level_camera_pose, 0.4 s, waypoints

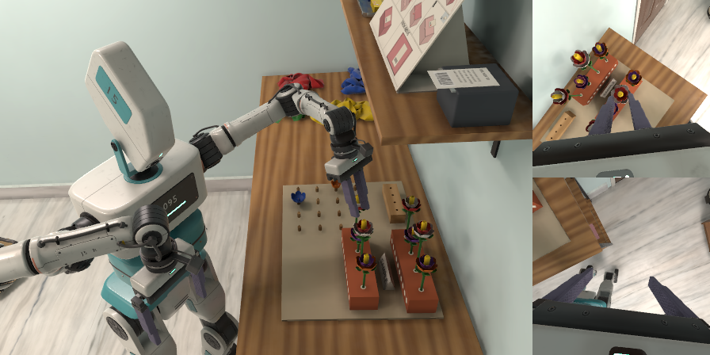R -250 824 608, 0 100 0, -59 0 -81, 128. L 188 861 949, 21 95 -22, -74 1 -67, 32. Base. Camera 1164, -5 61 79, 100 8 0
R438706402500600500441500419128 L547715487521595478426501433032 B500500500

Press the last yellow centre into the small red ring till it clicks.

R437706402500600500441500419128 L533710493512598487427500432072
